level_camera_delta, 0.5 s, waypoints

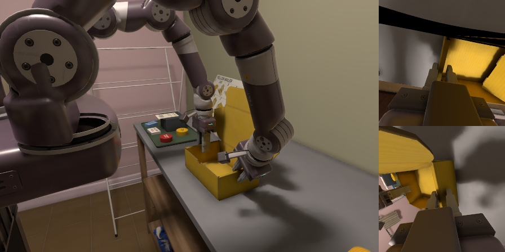R 141 349 574, -14 78 61, 34 62 -71, 24. L 44 354 772, -1 100 0, 44 1 -90, 22. Base. Camera 1272, -1 33 95, 100 3 0

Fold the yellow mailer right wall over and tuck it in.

R500500500500500500498 L519464461500501499500 B500500500
